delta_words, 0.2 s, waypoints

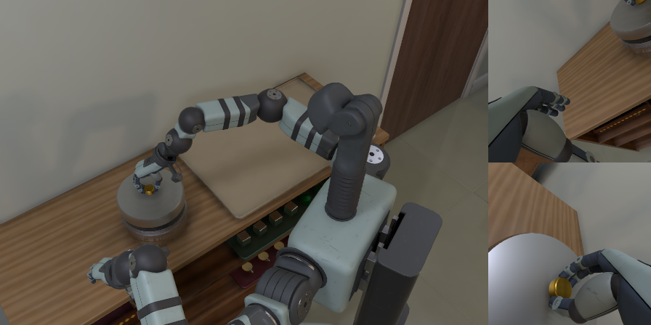R -266 1160 975, 0 100 0, -100 0 -1, 22, tips 14 22 104, 21 57 106, 5 56 105, -9 36 47. L -285 1069 615, 0 100 -1, 82 -1 -58, 81, tips 13 10 103, 18 -89 104, 3 -89 105, -11 -90 102. Base. Camera 1310, 0 73 68, 100 0 0

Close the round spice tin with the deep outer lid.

R right 1 down 21 away 1 close 14t503522492i497489496m500490496r500500500 L right 0 B500500500
